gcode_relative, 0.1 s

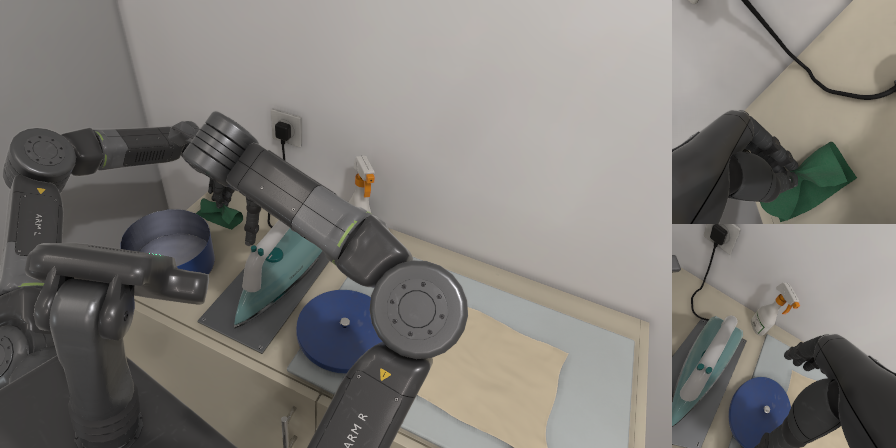R 429 82 298, 0 0 -100, 100 0 0, 96, tips 15 -12 123, 21 106 124, 4 106 125, -13 107 122, -28 104 102. L 615 431 30, -19 6 -98, -98 -9 19, 0, tips 14 -38 125, 21 -51 126, 4 -49 126, -13 -47 122, -27 -49 109. Camera -12 -327 836, 62 41 -68, 58 -81 4

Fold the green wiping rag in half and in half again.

T2 G91 G1 X-0.8 Y-0.4 Z-3.6 A-0.5 B-1.8 C0.1 S0.0
